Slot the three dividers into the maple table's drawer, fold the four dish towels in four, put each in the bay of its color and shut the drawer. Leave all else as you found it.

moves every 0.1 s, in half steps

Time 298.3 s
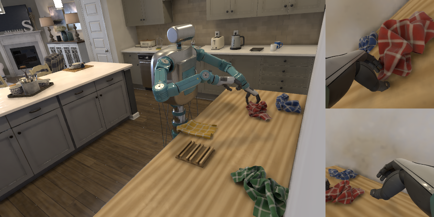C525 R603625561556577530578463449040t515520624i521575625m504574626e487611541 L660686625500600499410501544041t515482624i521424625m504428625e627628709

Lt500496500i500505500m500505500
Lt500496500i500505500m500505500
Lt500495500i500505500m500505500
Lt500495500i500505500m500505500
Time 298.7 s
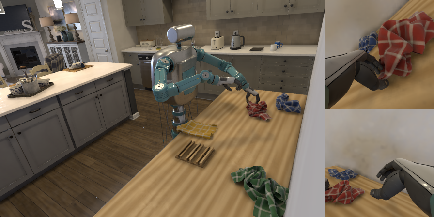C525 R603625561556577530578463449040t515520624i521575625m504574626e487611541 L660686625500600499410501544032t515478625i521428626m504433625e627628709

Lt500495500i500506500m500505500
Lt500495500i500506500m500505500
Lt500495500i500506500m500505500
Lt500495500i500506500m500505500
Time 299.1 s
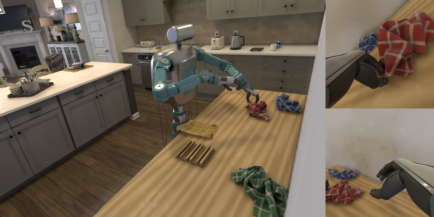C525 R603625561556577530578463449040t515520624i521575625m504574626e487611541 L660686625500600499410501544020t515472625i521434626m504439625e627628709

L498502500t500495500i500506500m500505500
Lt500495500i500507500m500505500
Lt500495500i500507500m500505500
Lt500495500i500507500m500505500
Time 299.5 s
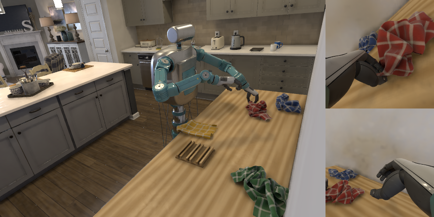C525 R603625561556577530578463449040t515520624i521575625m504574626e487611541 L660686625500600500410500544007t515466625i521442626m504446625e627628709

L500504500t500494500i500508499m500505500
Lt500494500i500508499m500506500
Lt500494499i500507498
Lt500492499i500507498
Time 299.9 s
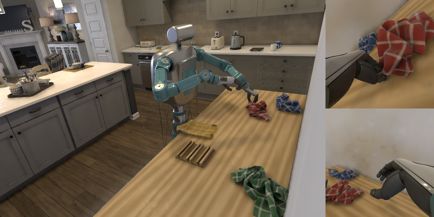C525 R603625561556577530578463449040t515520624i521575625m504574626e487611541 L660686625500600500410500544000t515463626i521447626m504451627e627628709

Lt501488496i500508497m500504497
Lt501480493i499513495m501507496
Lt502473489i498517493m501509495
hold
hold
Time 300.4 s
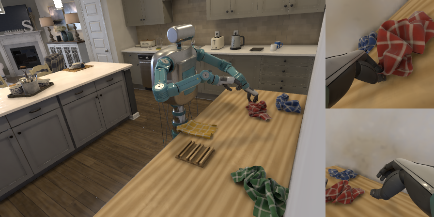C525 R603625561556577530578463449040t515520624i521575625m504574626e487611541 L660686625500600500410500544000t513462625i517448626m503452626e627628709

hold
hold
hold
hold
L500504502
hold
L500502502
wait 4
L500504500
hold
hold
L500498500
L500492500
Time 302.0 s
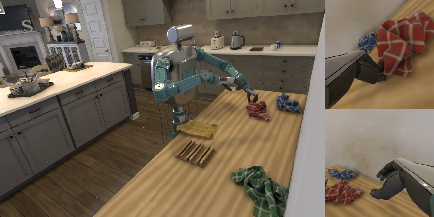C525 R603625561556577530578463449040t515520624i521575625m504574626e487611541 L659686625500600500410500544000t513462625i517449626m503452626e627628709

L502478500
L502466500
L500460500
L500460500
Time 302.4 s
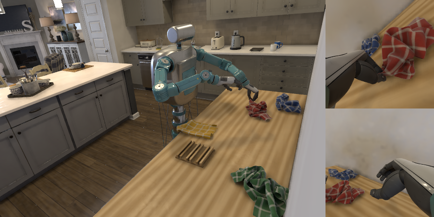C525 R603625561556577530578463449040t515520624i521575625m504574626e487611541 L659679625500600500410500544000t513462625i517449626m503452626e628626709

L500460500
L500464500502502500500
L500474500
L500482500
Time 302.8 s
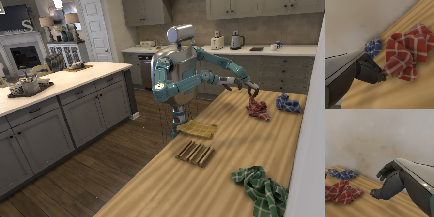C525 R603625561556577530578463449040t515520624i521575625m504574626e487611541 L659672625500600500411500545000t513462625i517449626m503452626e630623710

hold
hold
hold
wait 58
R500500500502502500500 L499490496
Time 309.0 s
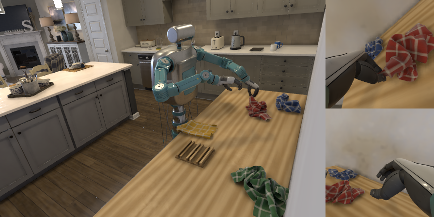C525 R603625561556577530578463449040t515520624i521575625m504574626e487611541 L660672625500600500411500545000t513463625i517449626m503452626e630623710

R500498498504504497500 L499478492498502498500
R498498498506506497500 L495458485497506494500
R496496499509508494500 L492444479496510491500e509476494
R497494496511510494500 L493432475496512491500e511470492
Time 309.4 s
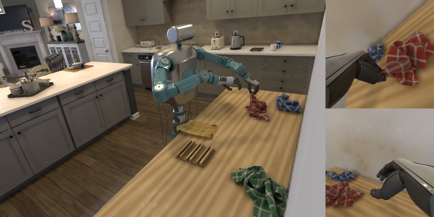C525 R603624560560574531575463444040t515520624i521575625m504574626e486613542 L659664622504600498413504548000t513463625i517449626m503452626e631620709

R497494496511510494500 L493430475496512491500e510472490
R497496496511510494500 L493428473494510491500e510474488
R497494496513512493500 L491428473494510489500
R497494496513512493500 L491428473494512489500
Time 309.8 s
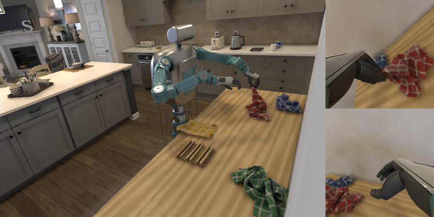C525 R603623560565568532568465436040t515520624i521575625m504574626e485615542 L657648617511599494417513555000t513463625i517449626m503452626e633614706

R498494498511512494500 L491428475496512491500
R496496499511510494500 L493430475496512491500
R497494496513510493500e494504503 L493428475494512489500
R497496496513510495500 L493428475494510489500
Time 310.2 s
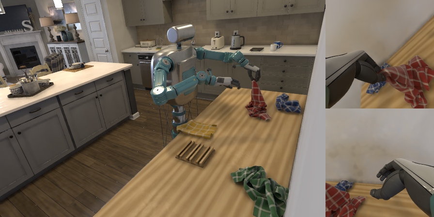C525 R602621559571562533561468427040t515520624i521575625m504574626e484617543 L656633611518598489424521561000t513463625i517449626m503452626e634608703

R498496498511510494500 L492428477496510489500
R498496500511510494500 L494428479496512489500
R498496500511510494500 L494426481496512489500e504462487
R498496500511510496500 L495426483496510491500e504460489
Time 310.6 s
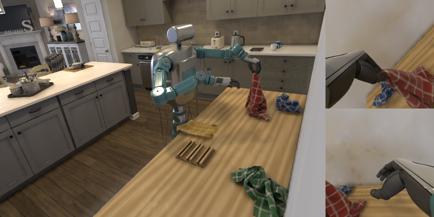C525 R602620559576556532554472421040t515520624i521575625m504574626e484619544 L655617606525596484431529566000t514463625i517449626m503452626e635602700

R498496500509510496500 L493426485498510488500
R500496500509510494500 L496426489498510488500
R502496502509510494500 L496426491498510488500
R500498502509510496500 L496426491498510488500
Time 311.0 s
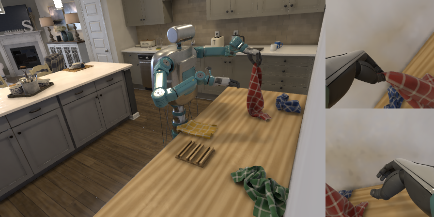C525 R602619559580551530547477415040t515520624i521575625m504574626e485623545 L654601603532593480439536571000t514463626i517449626m503452626e635594697

R500496502511510494500 L496424491497510486500
R500496502511508494500 L497424493497510486500
R501498504509508496500 L497424493500512488500
R500496502509510496500 L496424491500512488500e495456493
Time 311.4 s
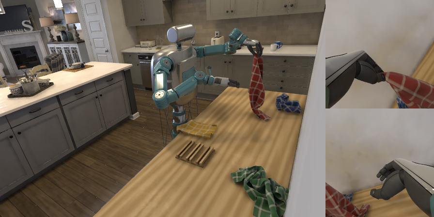C525 R602618559584546529541482410040t515520624i521575625m504574626e486626547 L653585602539589476448542575000t514463626i517449626m503452626e634586695

R500496502509510494500 L496426491497510486500
R501498504509508494500 L497426493497508486500
R501498504509508494500 L497426493498510488500
R500496502509510496500 L496424491498510488500
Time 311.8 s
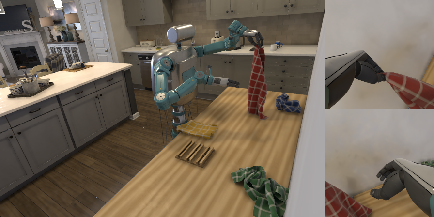C525 R602617560588540526534486407040t515520624i521575625m504574626e488629548 L653569599545585472458547578000t514463626i517449626m503452626e633578693

R500496502511510496500 L497424493497510486500
R501496504511508494500e511510506 L497424493497510486500
R500498502509508494500 L497424493497510486500
R500498502509510496500 L496426491497510486500
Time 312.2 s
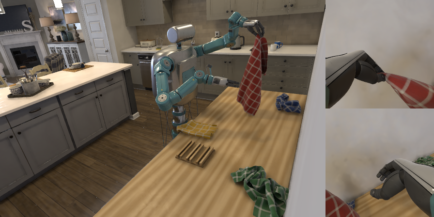C525 R603616560590536523528492404040t515520624i521575625m504574626e490632550 L652554598550581468467552579000t514463626i517449626m503452626e630570690

R501496504509510496500 L497426493497510486500
R501496504509508494500 L497428493498510488500e480456492
R500496502507508495500 L497434493498510490500e480458492
R500498502506506497500 L499450494498506490500e484470493
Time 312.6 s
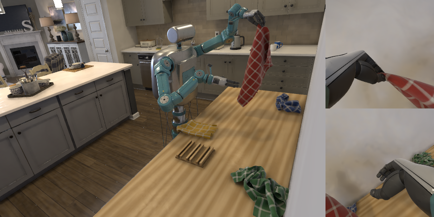C525 R603615561593531519521498402040t515520624i521575625m504574626e493635552 L652537596555575463479555581000t514463626i517449626m503452626e626562688

R502498502504504499500 L499468496499504494500e490486492
L500486500
L500496500
L500500500500500498500
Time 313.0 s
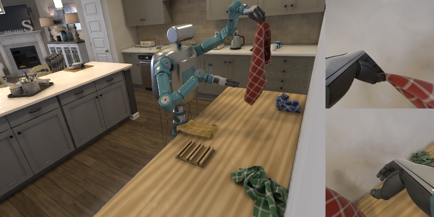C525 R603615561594530518519500402040t515520624i521575625m504574626e494635552 L651533595556573461482556581000t514463626i517449626m503452626e624560686

hold
hold
hold
hold
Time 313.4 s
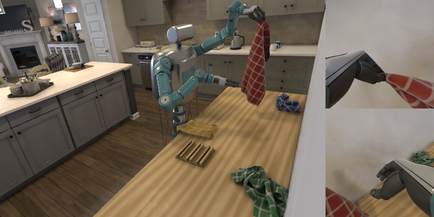C525 R603615561594530518519500402040t515520624i521575625m504574626e494635552 L652533595556573461483556581000t514463626i517449626m503452626e625560687

hold
hold
hold
hold
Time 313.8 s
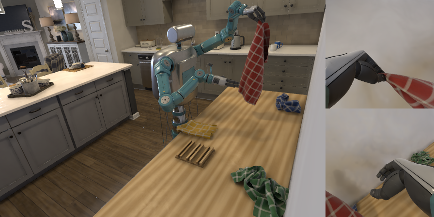C525 R603615561594530518519500402040t515520624i521575625m504574626e494635552 L651533595556573461483556581000t514463626i517449626m503452626e625560687

hold
hold
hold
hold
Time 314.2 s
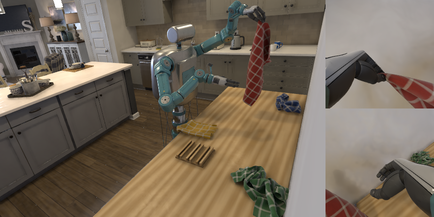C525 R603615561594530518519500402040t515520624i521575625m504574626e494635552 L652533595556573461483556581000t514463626i517449626m503452626e625560687

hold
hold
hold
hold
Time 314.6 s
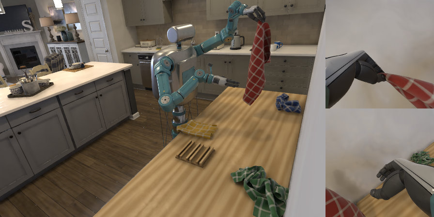C525 R603615561594530518519500402040t515520624i521575625m504574626e494635552 L651533595556573461483556581000t514463626i517449626m503452626e625560687

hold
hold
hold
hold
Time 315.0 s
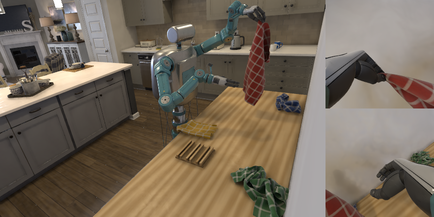C525 R603615561594530518519500402040t515520624i521575625m504574626e494635552 L651533595556573461483556581000t514463626i517449626m503452626e625560687

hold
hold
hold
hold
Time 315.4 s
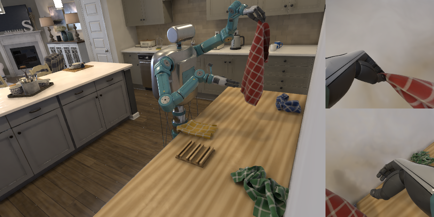C525 R603615561594530518519500402040t515520624i521575625m504574626e494635552 L651533595556573461483556581000t514463626i517449626m503452626e625560687

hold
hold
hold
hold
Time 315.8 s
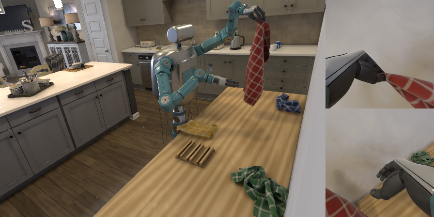C525 R603615561594530518519500402040t515520624i521575625m504574626e494635552 L651533595556573461483556581000t514463626i517449626m503452626e625560687

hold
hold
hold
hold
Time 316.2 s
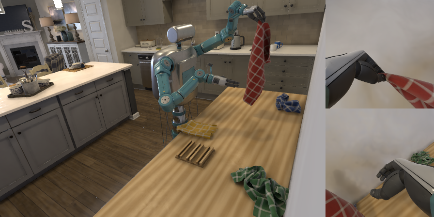C525 R603615561594530518519500402040t515520624i521575625m504574626e494635552 L651533595556573461483556581000t514463626i517449626m503452626e625560687

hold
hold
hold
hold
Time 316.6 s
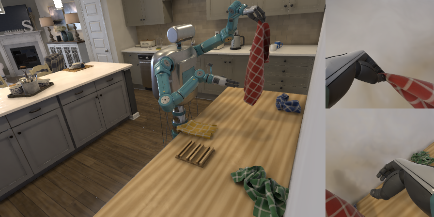C525 R603615561594530518519500402040t515520624i521575625m504574626e494635552 L651533595556573461483556581000t514463626i517449626m503452626e625560687

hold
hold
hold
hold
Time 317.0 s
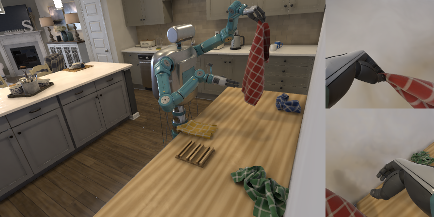C525 R603615561594530518519500402040t515520624i521575625m504574626e494635552 L651533595556573461483556581000t514463626i517449626m503452626e625560687

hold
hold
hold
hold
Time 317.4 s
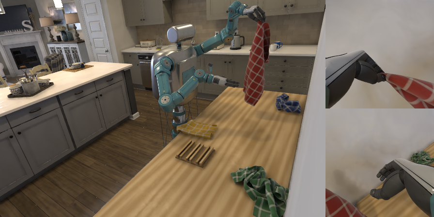C525 R603615561594530518519500402040t515520624i521575625m504574626e494635552 L651533595556573461483556581000t514463626i517449626m503452626e625560687

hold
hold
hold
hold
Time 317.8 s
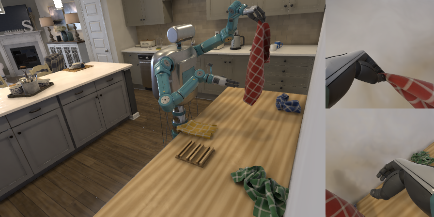C525 R603615561594530518519500402040t515520624i521575625m504574626e494635552 L651533595556573461483556581000t514463626i517449626m503452626e625560687

R498500500502498500500 L496500503500504502500
R496500503502496500500 L493500505500508500500
R493500505500494498500 L488502510500516500500
R489498508500492498500 L484502513500522500500
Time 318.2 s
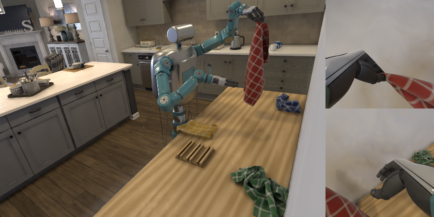C525 R602615561593529521522500402040t515520624i521575625m504574626e492635552 L649533597553573457489556582000t514463626i517449626m503452626e626561688

R489498508500490500500 L481500516500526500500
R489498508500488500500 L479500516500526500500
R487498509500488498500 L479502516500526500500
R487498509500490498500 L479502516500528500500
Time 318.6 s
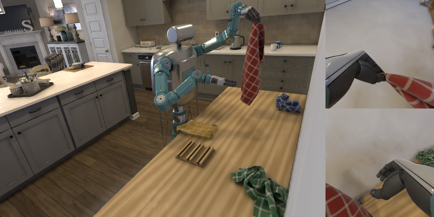C525 R599615564592528529530500405040t515520624i521575625m504574626e487633551 L645533600544573447506556582000t514463626i517449626m503452626e629564692

R489500508502490500500 L479502516500528502500
R489498508502488500500 L478502514500528502500
R487498509500488500500 L478502514500526500500
R487498509500488500500 L479502516500526500500
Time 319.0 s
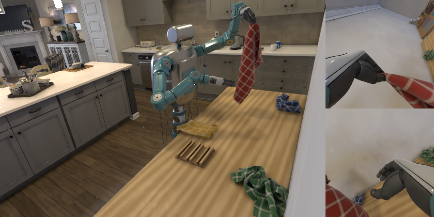C525 R597614566589528536538500407040t515520624i521575625m504574626e482630549 L639534603532573439522556580000t514463626i517449626m503452626e630568694

R489498508500490498500 L479500516500528500500
R489498508500490498500 L480502514502528500500
R489500508502488500500 L480502514502526500500
R489500508502488500500 L478502514500526502500
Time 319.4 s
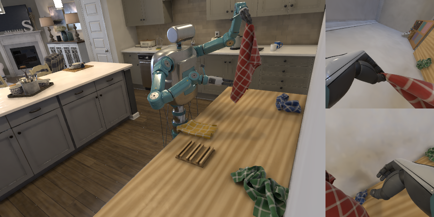C525 R595614568586527543544500410040t515520624i521575625m504574626e478627549 L635534605522573435536556575000t514463626i517449626m503452626e631570694

R489498508500490500500 L478502514500528502500
R489498508500490498500 L480502514500528500500
R489498508500488498500 L480502514500526500500
R487498509502488500500 L480502514500526500500
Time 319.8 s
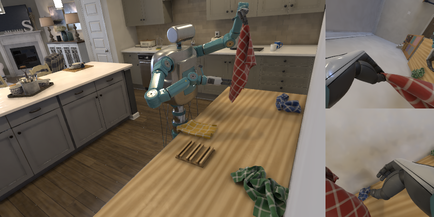C525 R592614570583526549551500414040t515520624i521575625m504574626e474623548 L630534609508573432550556566000t514463626i517449626m503452626e631572693

R487498509502490500500 L478502514500528500500
R489498508500490500500 L478502514500528500500
R490500510500488500500 L478502514502526500500
R490500510500488498500 L480502514502526500500
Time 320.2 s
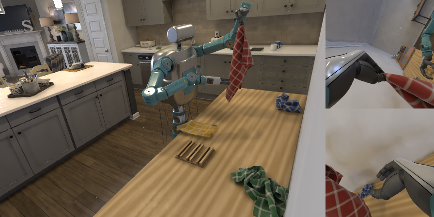C525 R590613572579526556558501418040t515520624i521575625m504574626e470619547 L625535612494573432562556555000t514463626i517449626m503452626e631572690

R489500508500488498500 L478500512500528500500
R489498508500488500500 L478502512500528502500
R489498508500490500500 L480502512500526500500
R489500508502490500500 L482502512500524500500
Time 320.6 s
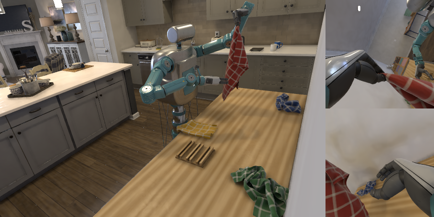C525 R587613575573525563565500424040t515520624i521575625m504574626e467615546 L620535615479573435573556540000t514463626i517449626m503452626e629571687

R493500505 L485500509502518500500
R496498503500496500500 L491500506502512500500
L496500503
hold
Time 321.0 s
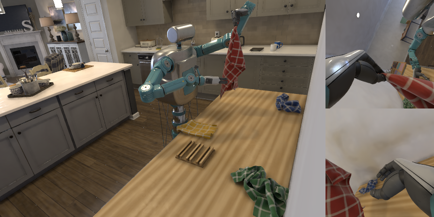C525 R586613575572525565567500426040t515520624i521575625m504574626e466612546 L618535616475573437575556535000t514463626i517449626m503452626e628570685

hold
hold
hold
hold
